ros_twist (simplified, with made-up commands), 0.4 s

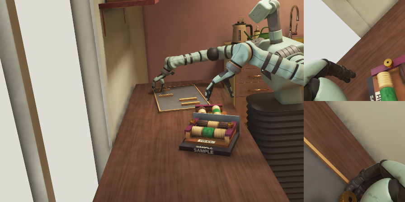R 708 -323 24, 0 0 -100, 100 8 0, 19, tips 12 23 104, 20 55 106, 5 55 105. L 424 470 211, 0 0 -100, -100 -9 0, 81, tips 13 11 103, 20 -87 105, 5 -90 105. Base. Camera 610 1730 625, 7 -95 -31, -100 -5 -8

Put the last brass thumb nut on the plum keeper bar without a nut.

right_twist: {linear: {x: -0.002, y: 0.003, z: 0.025}, angular: {x: 0.00, y: 0.00, z: 0.01}}
right_gripper: {position: 0.004}
right_thumb: {thumb_x: 0.000, thumb_y: 0.000, thumb_z: 0.000}
right_index: {index_x: 0.000, index_y: 0.000, index_z: 0.000}
right_middle: {middle_x: 0.000, middle_y: 0.000, middle_z: 0.000}
left_twist: {linear: {x: 0.003, y: -0.021, z: -0.012}, angular: {x: 0.00, y: 0.00, z: 0.07}}
left_gripper: {position: 0.080}
left_thumb: {thumb_x: 0.000, thumb_y: -0.020, thumb_z: 0.003}
left_index: {index_x: 0.000, index_y: 0.014, index_z: 0.002}
left_middle: {middle_x: 0.000, middle_y: 0.010, middle_z: 0.000}
cmd_vel: {linear: {x: 0.000, y: 0.000}, angular: {z: 0.000}}
